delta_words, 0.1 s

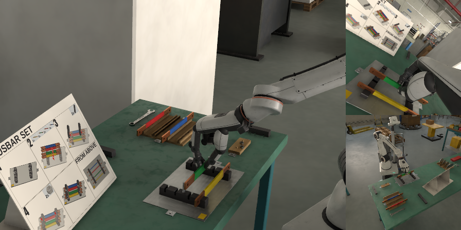R 129 821 1486, -12 99 5, -87 -13 48, 0, tips 21 56 176, 34 76 178, 9 77 178, -14 60 80, -31 60 72. Base. Camera 1772, 2 41 91, 100 -4 0

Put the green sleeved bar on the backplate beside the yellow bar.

R down 18 near 6 tipnear 1t502517494i497490495m499492496r500500500l501500500 B500500500
